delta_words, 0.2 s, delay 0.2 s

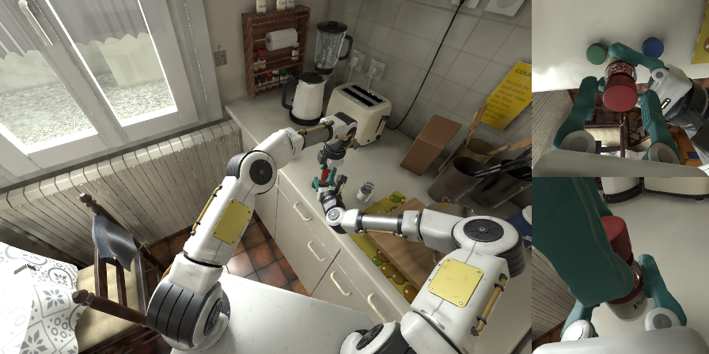R 213 624 517, -4 21 98, 100 0 4, 38. L 213 566 507, 0 100 0, 16 0 -99, 47. Camera 694, 0 76 65, 100 0 0

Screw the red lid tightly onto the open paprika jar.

R right 0 close 10 L right 0 close 40
